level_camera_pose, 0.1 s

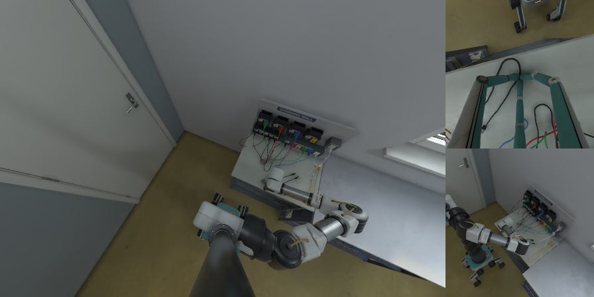R 335 1164 240, 7 100 3, -35 0 94, 3, tips 0 -8 200, 6 4 199, -7 5 200. Base. Camera 1937, 0 91 42, 100 0 0
R584791310507600503465500594003t500500500i500500500m500500500 B500500500

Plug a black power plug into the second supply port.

R582792310507600503465500594009i506504503
